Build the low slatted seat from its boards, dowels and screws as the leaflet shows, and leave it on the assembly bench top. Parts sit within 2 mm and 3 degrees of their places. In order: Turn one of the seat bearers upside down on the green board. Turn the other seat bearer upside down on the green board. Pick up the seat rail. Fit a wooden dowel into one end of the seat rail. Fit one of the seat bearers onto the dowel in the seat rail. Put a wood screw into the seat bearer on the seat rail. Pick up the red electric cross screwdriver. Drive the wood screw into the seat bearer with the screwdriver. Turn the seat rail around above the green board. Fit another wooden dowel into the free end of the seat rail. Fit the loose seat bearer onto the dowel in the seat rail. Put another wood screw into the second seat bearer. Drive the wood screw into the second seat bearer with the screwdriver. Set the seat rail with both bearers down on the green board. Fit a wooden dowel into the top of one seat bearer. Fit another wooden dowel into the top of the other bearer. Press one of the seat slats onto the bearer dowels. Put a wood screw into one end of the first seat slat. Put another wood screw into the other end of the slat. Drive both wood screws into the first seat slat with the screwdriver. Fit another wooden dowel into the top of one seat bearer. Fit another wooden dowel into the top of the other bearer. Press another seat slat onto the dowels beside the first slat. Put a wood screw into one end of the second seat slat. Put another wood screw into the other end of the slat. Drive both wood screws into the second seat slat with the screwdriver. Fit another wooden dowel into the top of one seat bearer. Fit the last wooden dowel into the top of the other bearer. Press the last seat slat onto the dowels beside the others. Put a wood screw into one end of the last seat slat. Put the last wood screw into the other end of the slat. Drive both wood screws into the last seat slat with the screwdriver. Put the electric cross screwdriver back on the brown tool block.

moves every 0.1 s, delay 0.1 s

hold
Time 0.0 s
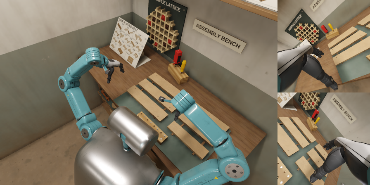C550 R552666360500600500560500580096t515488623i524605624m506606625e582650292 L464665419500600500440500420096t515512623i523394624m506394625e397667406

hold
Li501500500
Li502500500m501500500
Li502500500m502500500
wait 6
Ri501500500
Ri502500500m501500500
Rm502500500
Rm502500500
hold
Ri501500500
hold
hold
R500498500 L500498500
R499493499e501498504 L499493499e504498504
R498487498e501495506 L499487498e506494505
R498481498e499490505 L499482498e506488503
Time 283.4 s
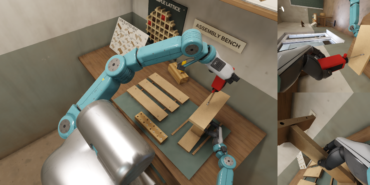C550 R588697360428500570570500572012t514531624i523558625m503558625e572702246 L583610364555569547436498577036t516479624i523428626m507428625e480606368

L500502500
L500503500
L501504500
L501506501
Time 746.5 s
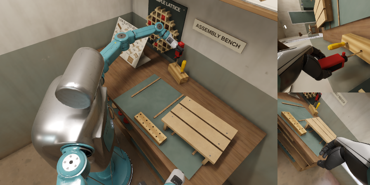C550 R532682282500600500567500574017t515530624i524563625m507563625e465647215 L573675504572561533461496592036t515479624i524428626m506429625e471644475

L501505499
L501506500
L500505500
L500505500
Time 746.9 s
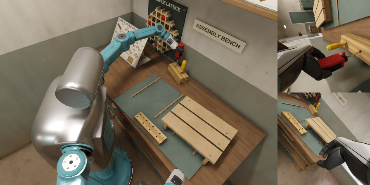C550 R532682282500600500567500574017t515530624i524563625m507563625e465647215 L574677504572561533461496592036t515479624i524428626m506429625e471645475

L499505500
L499503500
hold
L500499499
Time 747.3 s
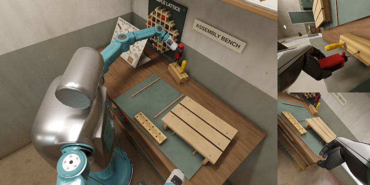C550 R532682282500600500567500574017t515530624i524563625m507563625e465647215 L574679504572561533461496592036t515479624i524428626m506429625e471646475

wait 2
L500508500
L500517500
L500524501
L500525501e501516498
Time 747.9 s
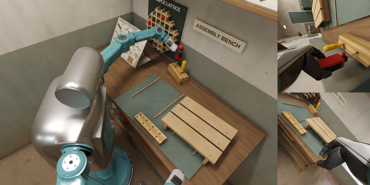C550 R532682282500600500567500574017t515530624i524563625m507563625e465647215 L574683504572561533461496592036t515479624i524428626m506429625e471647475

L500521500
L500516500
L500508500
L500503499501500500500
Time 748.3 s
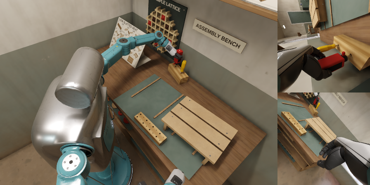C550 R532682282500600500567500574017t515530624i524563625m507563625e465647215 L574692504572561533461496592036t516479624i524428626m506429625e472653474

L500502500
hold
hold
hold
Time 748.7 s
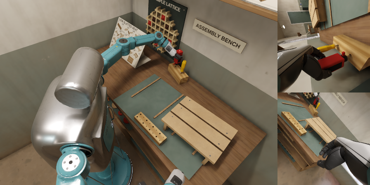C550 R532682282500600500567500574017t515530624i524563625m507563625e465647215 L574692504572560534461496592036t515479624i524428626m506429625e472653475

hold
hold
hold
hold
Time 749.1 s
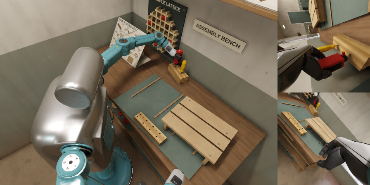C550 R532682281500600500567500574017t515530624i524563625m507563625e465647215 L574692504572560534461496592036t515479624i524428626m506429625e472653475

hold
hold
hold
L500503500t504471491i498517496m500515495
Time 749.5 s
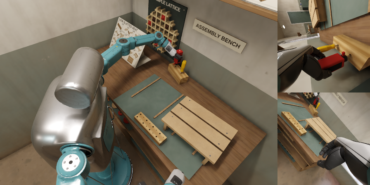C550 R532682281500600500567500574017t515530624i524563625m507563625e465647215 L574692504572560534461496592036t515479624i524428626m506429625e472653475

Lt502489498i499506499m500506498
Lt500501500i500499500m500499500
hold
Lt500501500i500498500m500498500
